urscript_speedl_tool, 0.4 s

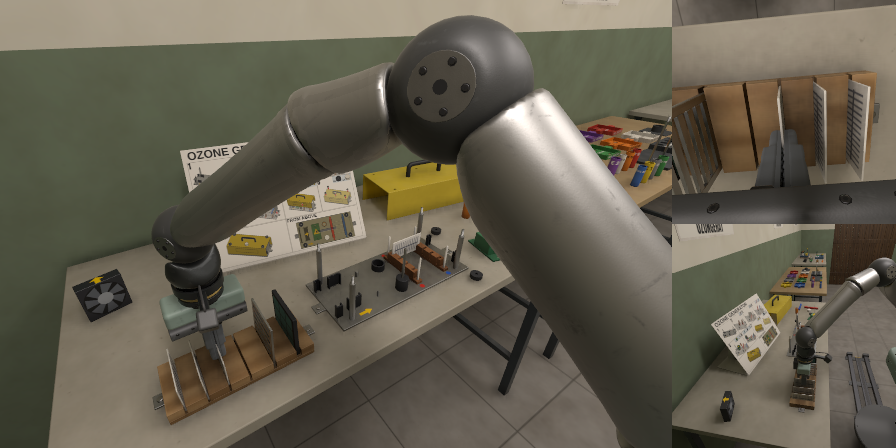R -202 455 376, 0 100 0, -85 0 -53, 1. Base. Camera 511, -1 51 86, 100 1 0

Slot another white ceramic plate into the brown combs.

speedl(in_tool([-0.006, -0.070, -0.179, 0.00, 0.00, 0.23]), a=5)
rq_move(255)
set_base([0.000, 0.000, 0.000])
